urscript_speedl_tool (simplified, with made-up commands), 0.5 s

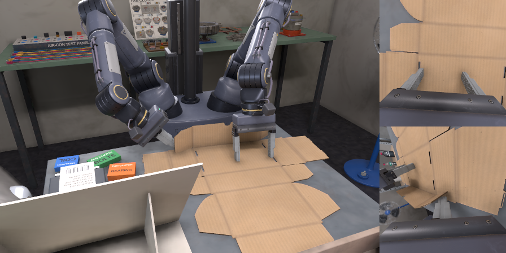R -51 464 762, 70 70 15, -69 71 -14, 0. L 182 478 721, 5 96 -28, -98 0 -17, 90. Base. Camera 495, 0 47 88, 100 1 0

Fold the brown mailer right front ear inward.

right: speedl(in_tool([0.071, -0.058, 0.058, -0.10, -0.19, -0.20]), a=5)
right: rq_move(255)
left: speedl(in_tool([0.001, 0.000, 0.001, 0.00, 0.00, 0.00]), a=5)
left: rq_move(46)
set_base([0.000, 0.000, 0.000])
